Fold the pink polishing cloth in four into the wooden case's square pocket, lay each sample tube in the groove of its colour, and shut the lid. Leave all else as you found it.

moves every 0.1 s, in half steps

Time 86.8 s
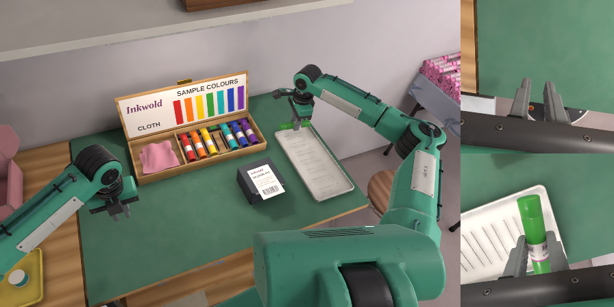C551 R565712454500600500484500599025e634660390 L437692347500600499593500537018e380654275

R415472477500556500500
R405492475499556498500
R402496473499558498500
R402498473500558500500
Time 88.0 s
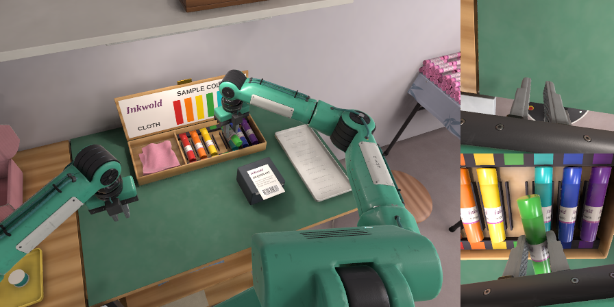C551 R505712439501600499588500548025e592662401 L436692347500600499593500537018e380654275

R442512485503536501500
R470508491500520500500e467500499
R491502495500506500500
hold
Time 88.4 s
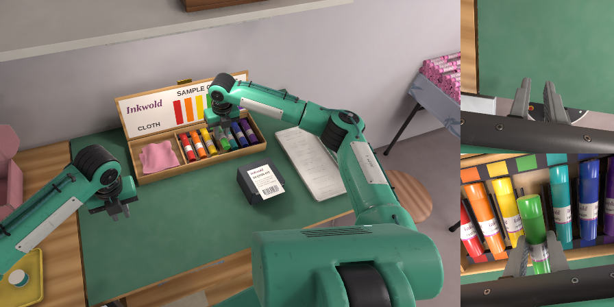C551 R499713438500600499593500537025e585663401 L436692347500600499593500537018e380653275

hold
hold
hold
R504498498500502500500
hold
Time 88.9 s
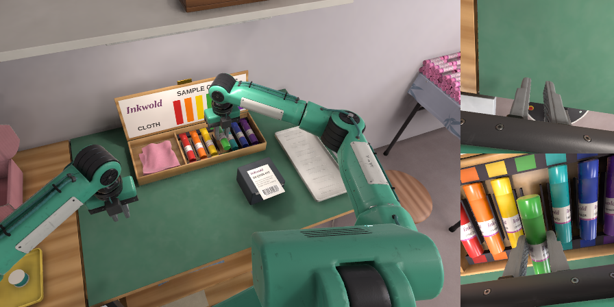C551 R499714438500600499593500536025e585663401 L436692347500600499593500537018e380654275

hold
hold
R497512514
R492526527
R492536527
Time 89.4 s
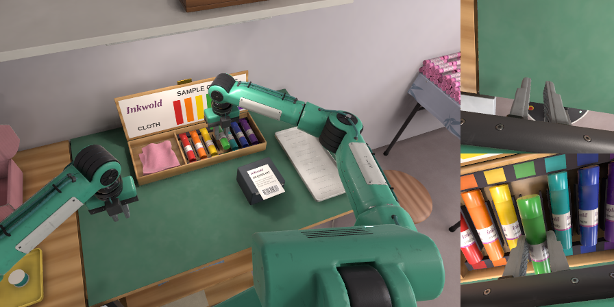C551 R498716441500600499593500536025e583664401 L436692347500600499593500537018e380654275

R493538520503498501500
R498534510
R501528502
R501514497
